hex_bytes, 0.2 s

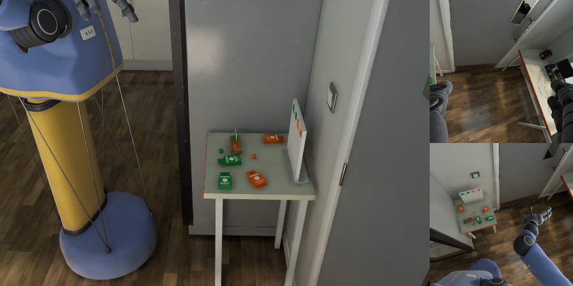R -249 292 957, 48 73 -49, -33 -37 -87, 152, tips 0 -92 177, 15 90 178, -15 90 178. Base. Camera 1073, 0 58 81, 100 0 0

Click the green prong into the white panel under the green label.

7F780B8018008008000008008008008008008008008008007728AB819
